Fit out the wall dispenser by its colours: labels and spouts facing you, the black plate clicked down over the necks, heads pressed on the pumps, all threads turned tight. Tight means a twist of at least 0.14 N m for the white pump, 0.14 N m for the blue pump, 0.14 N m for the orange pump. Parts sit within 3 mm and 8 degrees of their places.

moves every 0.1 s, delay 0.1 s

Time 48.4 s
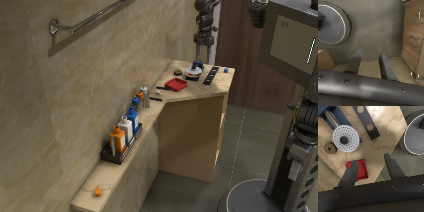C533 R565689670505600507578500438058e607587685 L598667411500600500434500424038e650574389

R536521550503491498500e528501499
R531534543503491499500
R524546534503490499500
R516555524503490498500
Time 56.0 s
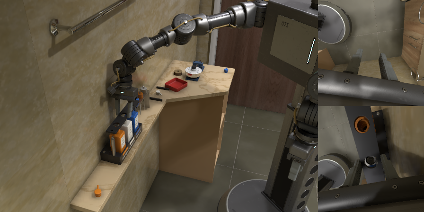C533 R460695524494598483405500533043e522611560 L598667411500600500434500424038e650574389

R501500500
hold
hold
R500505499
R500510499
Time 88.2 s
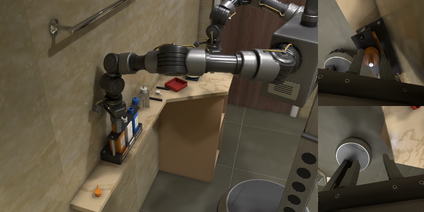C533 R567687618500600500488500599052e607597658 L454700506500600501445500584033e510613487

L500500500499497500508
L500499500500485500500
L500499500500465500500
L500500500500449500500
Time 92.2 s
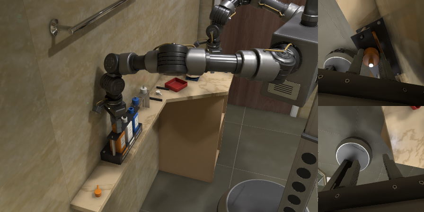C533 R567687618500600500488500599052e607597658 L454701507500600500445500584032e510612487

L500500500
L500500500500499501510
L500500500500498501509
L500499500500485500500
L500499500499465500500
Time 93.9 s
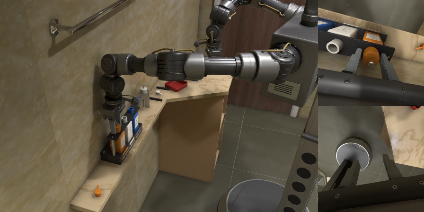C533 R567687618500600500488500599052e607597658 L454701506500600500479500402041e510617487

L501499500500454500500
L500500500500476500500
hold
L500500500
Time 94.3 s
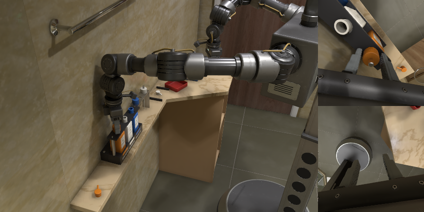C533 R567687617500600500488500599052e607597658 L454701506501600500529500404041e510618487

L500499500500500500500
hold
hold
L501500500500502500486
L501500500500507500500
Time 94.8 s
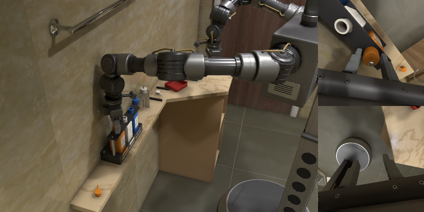C533 R567687618500600500488500599052e607597658 L454701506501600500529500404041e510618487

L500500500500525500500
L500500500500544500500e501490498
L500500500500555500500
L500500500500557500500
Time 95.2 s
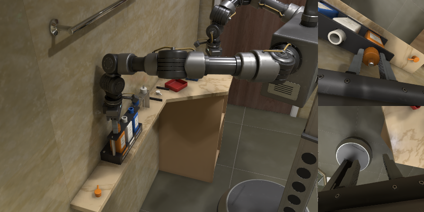C533 R567687618500600500488500599052e607597658 L454701506500600500488500401033e510616487

L500500500500558500492
L500500500500558500500
L500500500500558500500e500499499
L500500500500558500500
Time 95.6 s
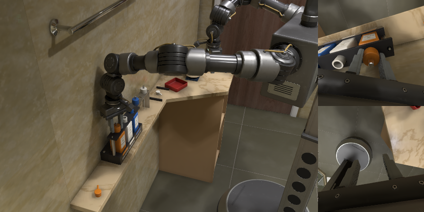C533 R567687617500600500488500599052e608597658 L454701507500600500420501440033e510613487

L500500499499558500500e500501498
L500500499499558501500
L500500499499558501500e500502499
L500500500499558500500
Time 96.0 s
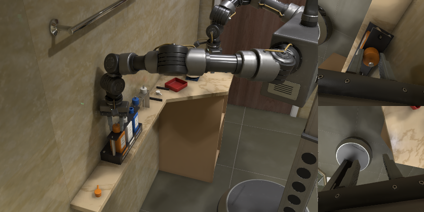C533 R567687618500600500488500599052e607597658 L455701507500600500401500517033e510613487

L500500500500558500500e500500499
L500499500500555500500e500501498
L499500500500537500500
hold
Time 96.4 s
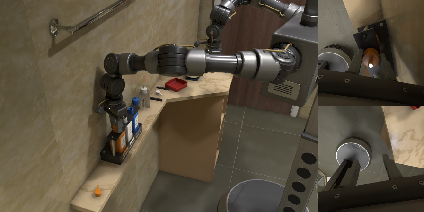C533 R567687617500600500488500599052e607597658 L454701506500600500439500579034e510613486

hold
hold
hold
L501500500500501500515
hold
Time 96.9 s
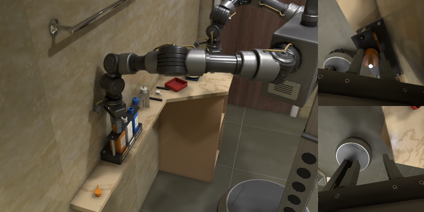C533 R567687617500600500488500599052e607597658 L454701506500600500444500583033e510613487

hold
L500499500
L500497500
L500485500
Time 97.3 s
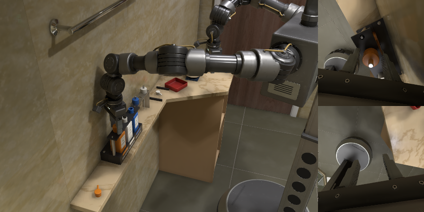C533 R567687618500600500488500599052e607597658 L454701506500600500445500583048e510613487

L501469501500501501500
L505453506499505503500
L511446512497509505500
L521451524496510506500
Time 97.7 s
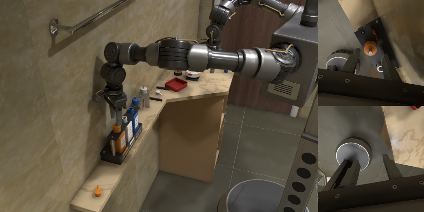C533 R567687617500600500488500599052e607597658 L455687508497600499449500586048e512607485

L531463535497510506500
L537478542497511506500e508475497
L539489546497511506500e506479506
L539496550497511506500e502485517
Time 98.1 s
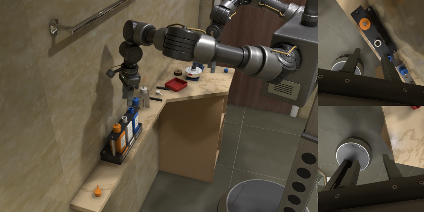C533 R567687617500600500488500599052e607597658 L468674522488599495462500593048e515595481

L536499553498511506500e499491525
L529500557498511506500e498492537
L522500560499511506500e499492545
L514500563499511507500
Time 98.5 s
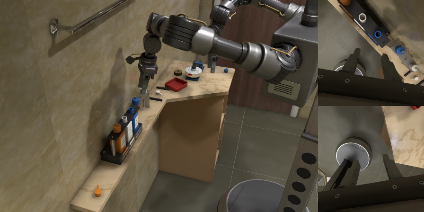C533 R567687617500600500488500599052e607597658 L481673544478597494477500597048e516590491

L507500564499511507500
L500500565499511507500
L494501565500510507500
L491507564500510507500
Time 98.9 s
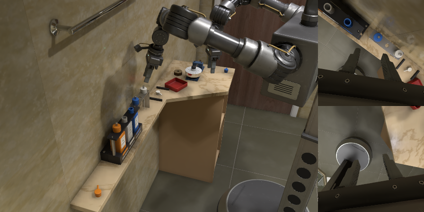C533 R567687618500600500488500599052e607597658 L483673570468595497492501600048e517588513

L490516561501511507500
L491531551501511507500
L491542540501511507500
L494545524501509507500
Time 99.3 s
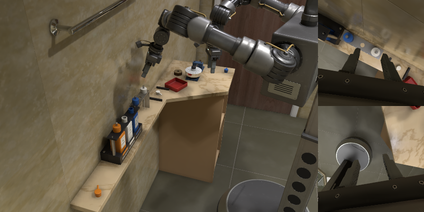C533 R567687618500600500488500599052e607597658 L479682593459591502506500600048e520595534

L496538512501507506500
L498523503501504503500e495520499
Le496511496
hold
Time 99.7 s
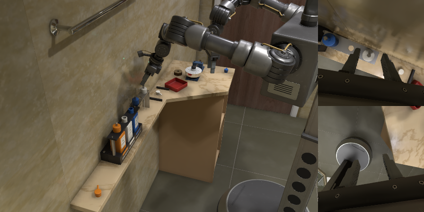C533 R567687618500600500488500599052e607597658 L478695598454589507515500599048e519606540

hold
L500500499
L500505499
L500514499
L501521499
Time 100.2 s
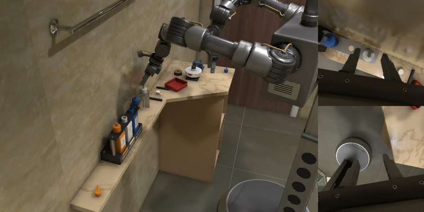C533 R567687618500600500488500599052e607597658 L478695598454588507515500599048e519607539

L501524499
L501523500
L501519500
L501511500
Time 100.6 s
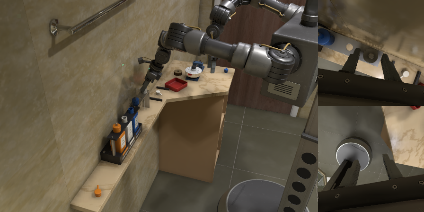C533 R567687618500600500488500599052e607597658 L478704598454589507515500599048e518613540

L500504500
hold
hold
L500500500500500501476
hold
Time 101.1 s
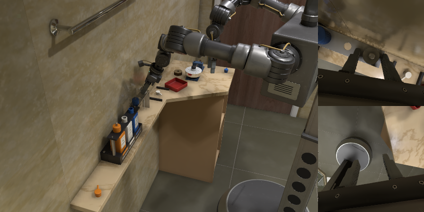C533 R567687618500600500488500599052e607597658 L478707598454588507515500599048e518615540

hold
hold
hold
hold
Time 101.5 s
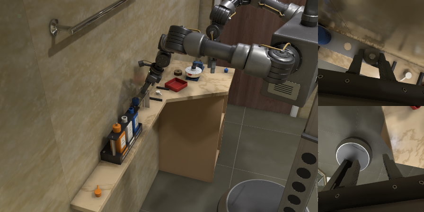C533 R567687618500600500488500599052e607597658 L478707598453588507515500599032e518615541

L500497499
L500485499
L500469500e502476497
L501452501
L501442500
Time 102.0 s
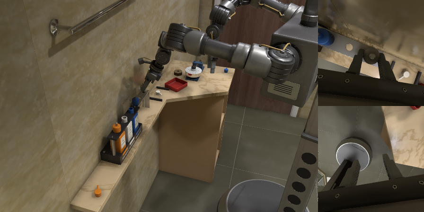C533 R567687618500600500488500599052e607597658 L478702598453588507515500599032e518611540

L501437498500498499500
L500438495500496499500
L500442484499493500500
L500450471499491500500e507462481
